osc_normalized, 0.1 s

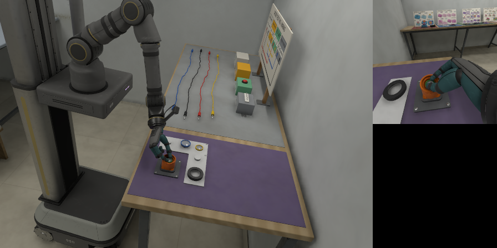R 461 -202 49, 69 -24 -69, -35 -94 -3, 3, tips 13 27 105, 13 49 105, 5 36 58. Base. Camera 603 -883 701, -11 80 -58, 97 23 13

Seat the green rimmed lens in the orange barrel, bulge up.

[0.001, 0.001, 0.009, 0.000, 0.000, 0.000, 0.87, 0.000, 0.000, 0.000, -0.003, 0.007, -0.001, 0.000, 0.000, 0.000, 0.000, 0.000, 0.000]
